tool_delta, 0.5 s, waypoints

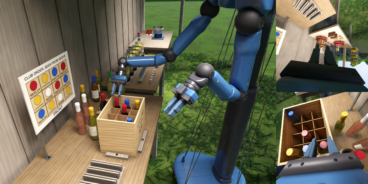R -152 634 1165, -20 71 -68, -96 -1 27, 35. L 123 469 700, -68 62 -39, 51 0 -86, 20. Base. Camera 922, -1 47 88, 100 2 0

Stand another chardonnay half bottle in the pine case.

R470536420487500514510 L500501500 B500500500
